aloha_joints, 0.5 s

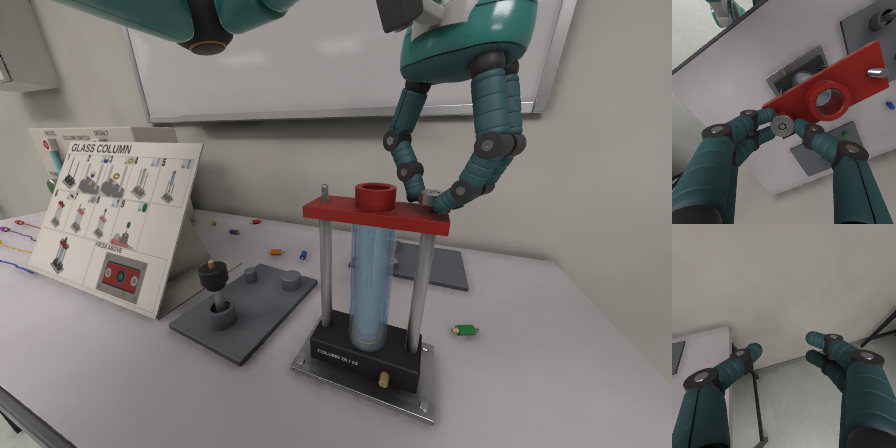R joints 61 83 -36 117 55 -55 139, 593 -293 1106, 84 15 -53, 18 -98 0, 48, tips 0 -33 145, 12 32 146, -12 32 147. L joints 89 63 -58 121 99 -98 -20, 380 154 1013, -1 0 -100, 15 99 0, 18, tips 0 18 145, 12 -17 147, -12 -16 146. Torso joints 469. Base. Head 46 21. Camera 172 66 1059, 65 67 -36, 72 -70 0
[1.554, 1.093, -1.012, 2.115, 1.721, -1.711, -0.341, 0.14, 0.000, 0.018, 0.145, 0.012, -0.017, 0.147, -0.012, -0.016, 0.146, 1.071, 1.454, -0.630, 2.039, 0.959, -0.957, 2.419, 0.38, 0.000, -0.033, 0.145, 0.012, 0.032, 0.146, -0.012, 0.032, 0.147, 0.469, 0.000, 0.000, 0.000, 0.800, 0.366]

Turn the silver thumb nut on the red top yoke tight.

[1.516, 1.069, -0.961, 2.107, 1.706, -1.747, -1.517, 0.02, 0.000, 0.005, 0.140, 0.012, -0.005, 0.143, -0.012, -0.006, 0.143, 1.072, 1.454, -0.629, 2.040, 0.959, -0.958, 2.419, 0.38, 0.000, -0.033, 0.145, 0.012, 0.032, 0.146, -0.012, 0.032, 0.146, 0.469, 0.000, 0.000, 0.000, 0.797, 0.366]
